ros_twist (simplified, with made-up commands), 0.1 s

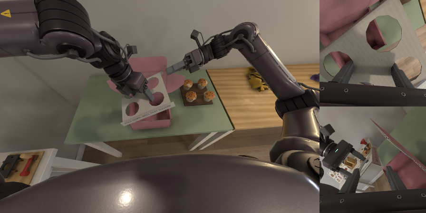R 486 -83 346, -13 92 -36, 68 -19 -71, 56. L 398 35 305, 4 -34 -94, -54 -80 27, 75. Base. Head -6 57. Camera 126 -7 645, 53 -5 -84, -10 -100 0

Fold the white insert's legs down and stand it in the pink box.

right_twist: {linear: {x: -0.013, y: -0.161, z: -0.049}, angular: {x: -0.21, y: -0.39, z: 0.41}}
right_gripper: {position: 0.086}
left_twist: {linear: {x: 0.050, y: -0.014, z: -0.089}, angular: {x: 0.00, y: 0.00, z: -0.09}}
left_gripper: {position: 0.065}
cmd_vel: {linear: {x: 0.000, y: 0.000}, angular: {z: 0.00}}
head: {pan: 0.00, tilt: 0.00}
